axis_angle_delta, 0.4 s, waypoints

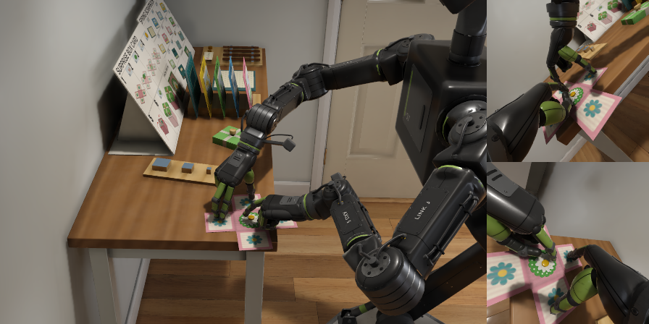R 496 -14 817, 2 3 -100, 66 75 4, 96, tips 16 -12 123, 23 105 124, 6 106 125, -10 40 66, -22 39 60. L 422 61 801, 33 -13 -94, -88 32 -35, 0, tips 33 -78 95, 29 -108 122, 5 -40 64, -10 -38 58, -22 -37 55. Base. Camera 483 1108 1626, 0 -85 -52, -100 -1 2

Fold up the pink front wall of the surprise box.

right position: 0.0 -0.1 -0.2; rotation: 0.18 -0.89 0.42 0.2; thumb: 0.0 0.0 0.0; index: 0.0 0.0 0.0; middle: 0.1 0.0 0.0; ring: 0.0 0.0 -0.1; little: 0.0 0.0 0.0
left position: -5.2 -1.3 0.7; rotation: -0.27 -0.91 0.32 5.6; thumb: 0.0 0.0 0.0; index: 0.0 -0.1 0.0; middle: 0.0 0.0 0.0; ring: 0.0 0.0 0.0; little: 0.1 0.0 0.0
